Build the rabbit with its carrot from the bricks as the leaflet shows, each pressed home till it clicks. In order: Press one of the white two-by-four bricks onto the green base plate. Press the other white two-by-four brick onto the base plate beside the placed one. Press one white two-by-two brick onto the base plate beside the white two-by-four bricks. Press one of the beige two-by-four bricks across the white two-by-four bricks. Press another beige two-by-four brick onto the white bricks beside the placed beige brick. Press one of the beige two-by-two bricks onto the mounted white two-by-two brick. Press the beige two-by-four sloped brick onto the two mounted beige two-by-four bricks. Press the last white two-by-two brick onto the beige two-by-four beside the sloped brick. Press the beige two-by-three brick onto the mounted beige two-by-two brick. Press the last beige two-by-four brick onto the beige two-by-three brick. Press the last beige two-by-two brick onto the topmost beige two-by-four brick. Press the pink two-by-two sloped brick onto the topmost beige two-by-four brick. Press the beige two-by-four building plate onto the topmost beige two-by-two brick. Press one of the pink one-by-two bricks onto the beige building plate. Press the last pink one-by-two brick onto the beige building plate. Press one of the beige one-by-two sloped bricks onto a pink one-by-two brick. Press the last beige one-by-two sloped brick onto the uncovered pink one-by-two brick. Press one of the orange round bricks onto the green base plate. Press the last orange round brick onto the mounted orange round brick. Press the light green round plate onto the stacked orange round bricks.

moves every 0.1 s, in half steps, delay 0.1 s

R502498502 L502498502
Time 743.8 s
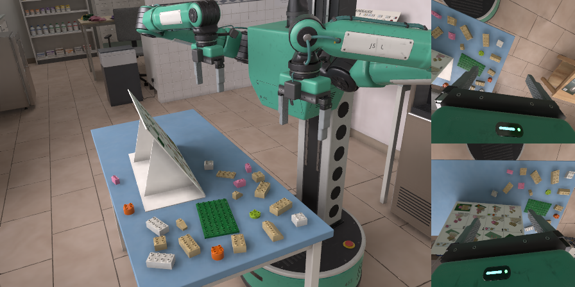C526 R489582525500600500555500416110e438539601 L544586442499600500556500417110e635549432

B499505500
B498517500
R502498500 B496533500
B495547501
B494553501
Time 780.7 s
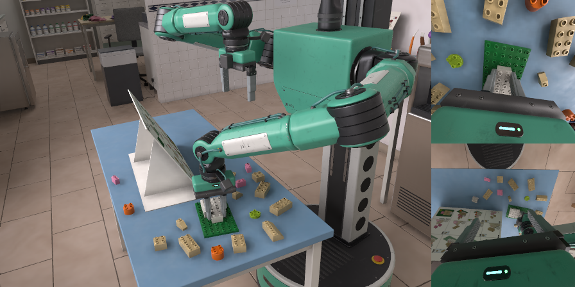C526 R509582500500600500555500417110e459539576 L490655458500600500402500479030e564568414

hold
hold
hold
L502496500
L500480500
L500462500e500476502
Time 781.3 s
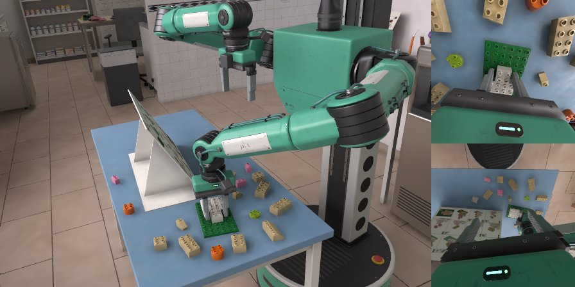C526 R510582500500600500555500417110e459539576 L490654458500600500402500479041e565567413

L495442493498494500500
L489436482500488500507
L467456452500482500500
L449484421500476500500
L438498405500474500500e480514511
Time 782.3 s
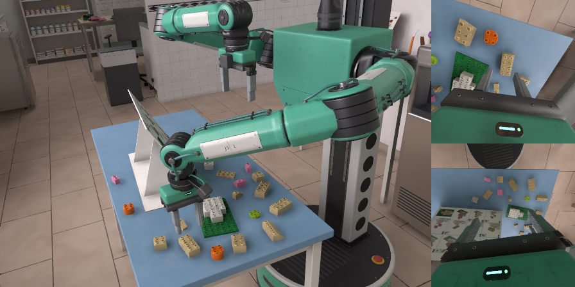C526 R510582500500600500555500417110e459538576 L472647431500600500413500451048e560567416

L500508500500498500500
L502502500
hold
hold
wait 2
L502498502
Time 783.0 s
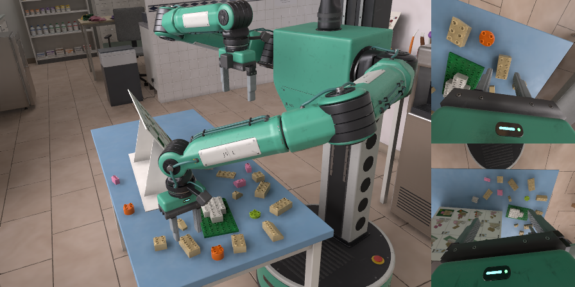C526 R510582500500600500555500417110e459538576 L472648431500600500413501450048e560568417

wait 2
L502510500
L504524501
L504534501
L502532500
L502526502
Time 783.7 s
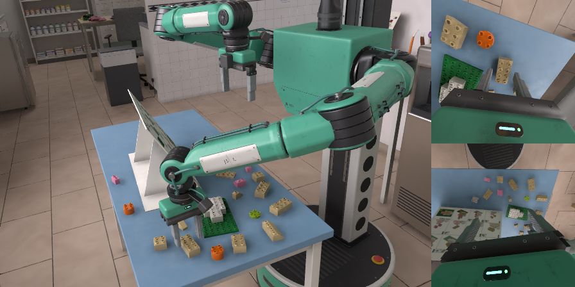C526 R510582500500600500555500417110e459538576 L472654431501600500413501450048e560572417

L502518502
Le493500505
L502502502
hold
hold
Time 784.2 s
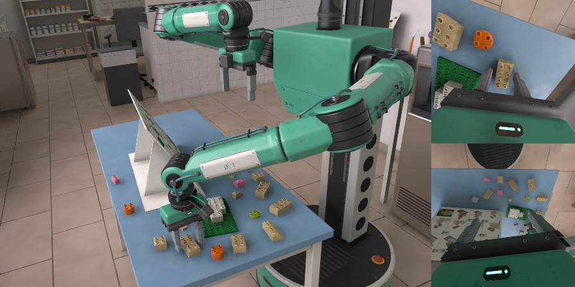C526 R510582500500600500555500417110e459538576 L472657431500600500413501450048e559572417

L500496500500500502460
L500496500500500502460
L502498502498500500460
L502498502
L502498502500500500500
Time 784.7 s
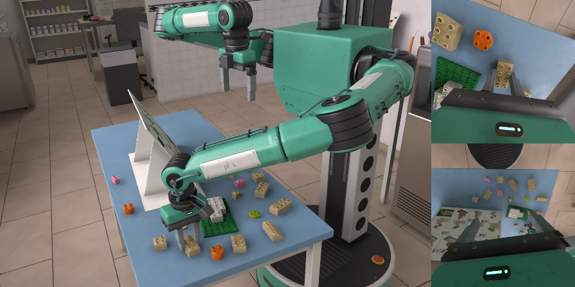C526 R510582500500600500555500417110e459538576 L472657431500600500413500450030e559572417

hold
hold
L502486500
L500472500
L500458502498498500500
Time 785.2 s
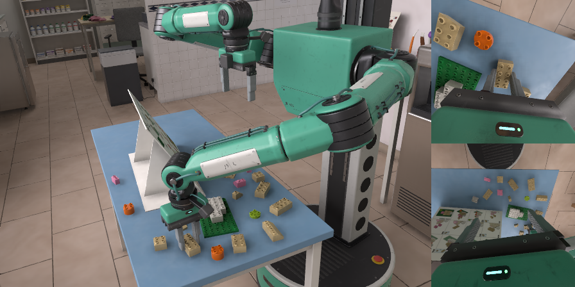C526 R510582500500600500555500417110e459538576 L472655431500600500413500450030e560571417

L501452504498494498500
L507446517500476500500
L513446536500456500500e504464501
L521462562500446500500e504464503
L526478581500442500500
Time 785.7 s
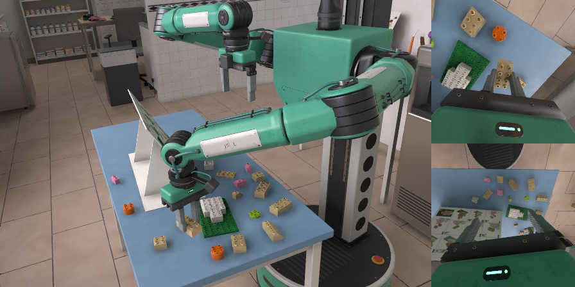C526 R510582500500600500555500417110e459538576 L474643438500600499430500428030e561562416

L531488590500440500500
L531488590500438500500
L531486590502438500500e488480512
L531488590502438500500e483476518
L530490583500438500500e481478519
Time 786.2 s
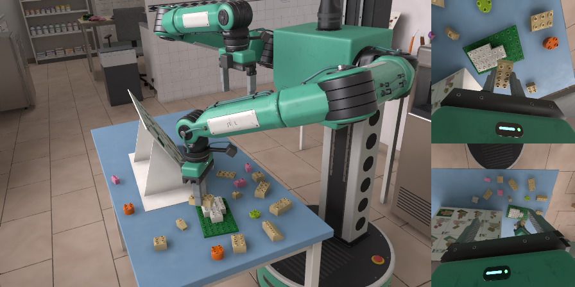C526 R510582500500600500555500417110e459538576 L483640464500600500485499401030e559556419

L525494573500440498500e481484519
L518506551500450500500
L511520532500462500500
L506520515502476500500
L503514505502488500500
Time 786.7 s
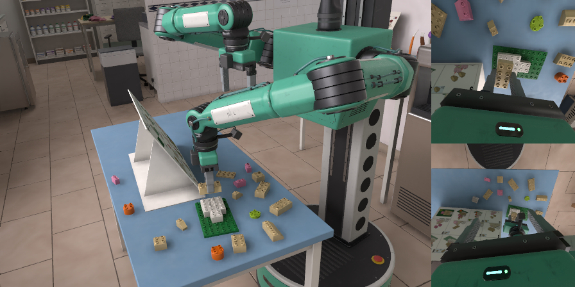C526 R510582500500600500555500417110e459539576 L486643474500600500520500402030e555555422

L502504500500494500500
hold
hold
hold
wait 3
L506510503
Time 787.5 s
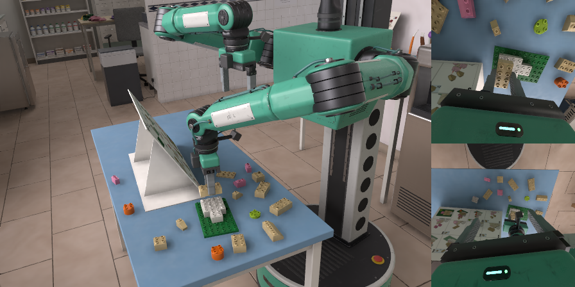C526 R510582500500600500555500417110e459539576 L486643474500600500522500402030e555555422

L507522505500502500500
L507528505
L504524503
L498518498
L496512497
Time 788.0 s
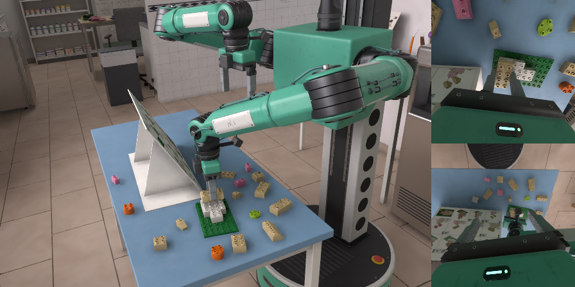C526 R510582500500600500555500417110e459539576 L486650474501600500521500402030e554559422

hold
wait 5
L500502500
L500508500
L500516502e491506507
L502520502
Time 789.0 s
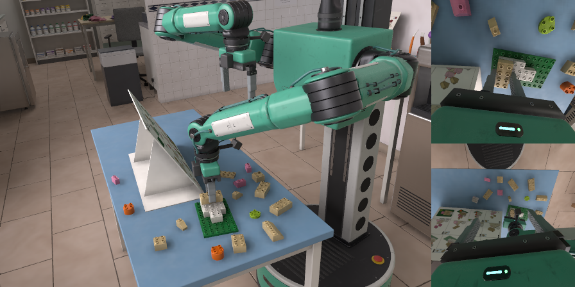C526 R510582500500600500555500417110e459538576 L486650474500600500521500402030e554559423

L502524500
L502524500
hold
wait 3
R509490507 L502510502
R520478515 L502502502500500498511
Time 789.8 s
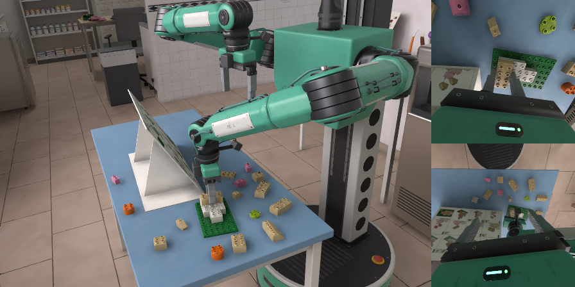C526 R510582501500600500555500417110e459538576 L486651474500600500521500402030e554559423

R533464523 L502500502
R548450532 L502496502
R562436542 L502482500
R571426549e523446506 L502466500500500502500
R575424552e529440508 L504450501500508502500
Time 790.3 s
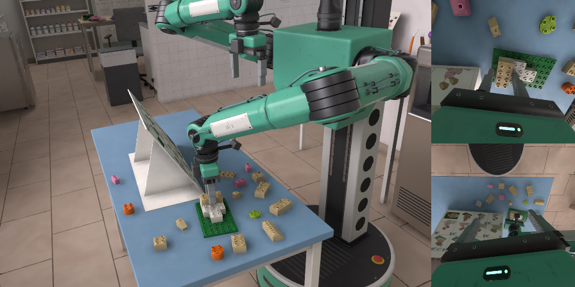C526 R521570508500600500555500417110e463528577 L486649474501600500521500402041e554558423

R573424552e531442507 L512442500500518502539
R567430549e532450505 L543458495500534500500
R560438542e530456505 L576480489500550500500
R550450532 L605498486500558500500
R539460524 L618506486500558500500
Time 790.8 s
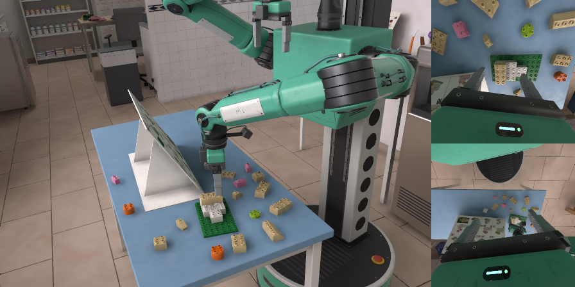C526 R540550521500600499555500417110e472514579 L501640472500600499486499401080e566552415

R526474518 L621510486500558498500e580500454
R514486512 L620510486500558498500e581498460
R505494507 L609508486500560498500e578500465
L597510489500558498500e571506470
L572518493500548498500e547512481
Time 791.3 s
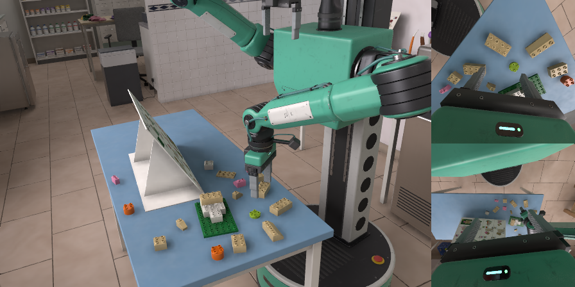C526 R544546523500600500555500417110e474512580 L530643468500600500437500422080e587552405

L547526495500536500500e528516488
L522526499500522500500
L508518501500512500500
L502508502
hold
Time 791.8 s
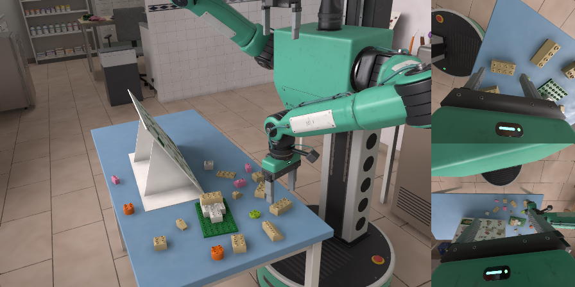C526 R544547523500600500555500417110e474512580 L537648467500600500423500436080e591555403

hold
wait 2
R502498502
R503498505 L498498502
hold
hold
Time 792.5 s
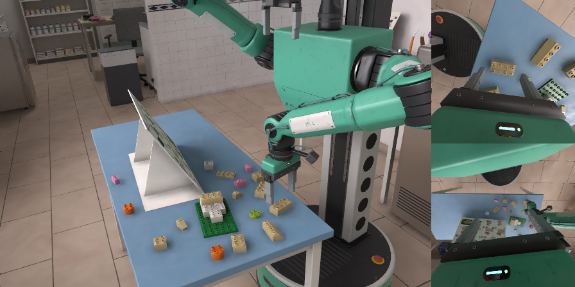C526 R544546523500600500555500417110e474511580 L536648467500600500423500436080e591555403

hold
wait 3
L502512502
L501526504
L501534504
L502534502
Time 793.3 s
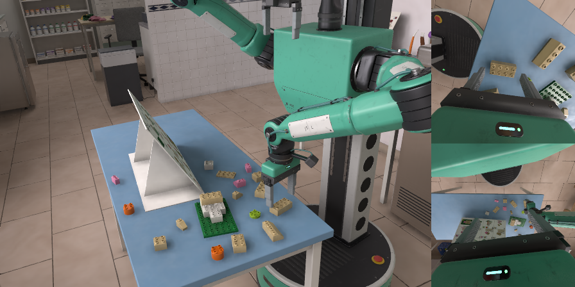C526 R544546523500600500555500417110e474511580 L536653467500600500423500436080e589558403

L502526502
L502518502
L502510502
hold
hold
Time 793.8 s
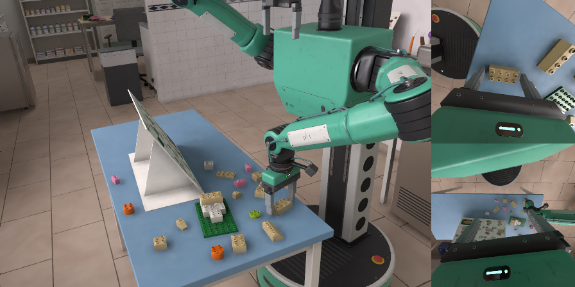C526 R544546523500600500555500417110e474511580 L536658467500600500423500436080e588561403

L500498500500500500460
L500498500500500500460
L502498502500500500460
L502498502500500500460
L502498502500500500490
L500498502500500500490
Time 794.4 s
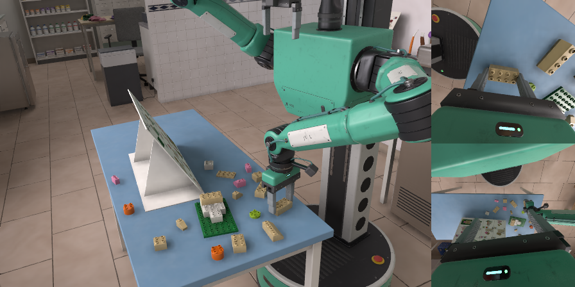C526 R544546523500600500555500417110e474511580 L536658467500600500423500436062e588561403

L500498502500500500490
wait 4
L500484502
L498468502
L498450502500504500500e508466503
L493440503500508500500
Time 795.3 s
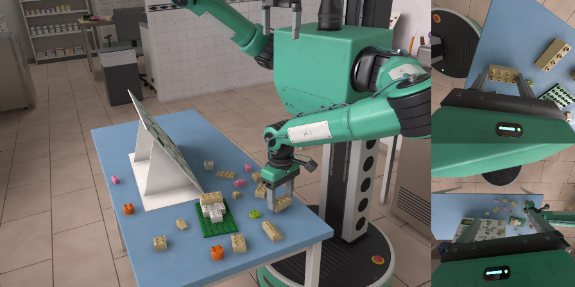C526 R544546523500600500555500417110e474511580 L536650467500600500422500437062e589558403

L465444501500514500500
L434458498500522500500
L403472497500526500500
L387482497498526500500e426494531
L383486496498526500500e422498537
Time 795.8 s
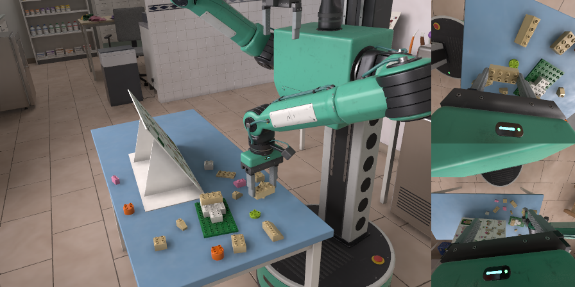C526 R544546523500600500555500417110e474511580 L517642467501600500412501453062e579552408

L383484498500526502500e428504535
L393486498500524502500e434510534
L405490498500524502500e443516532
L430504497500522502500e456518526
L454518499500516502500
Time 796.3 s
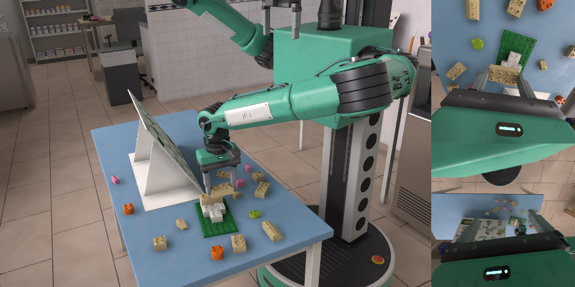C526 R544546523500600500555500417110e474511580 L491640466501600500403501474062e563555417

L480522499500510502500
L496516501
L502508500
hold
hold
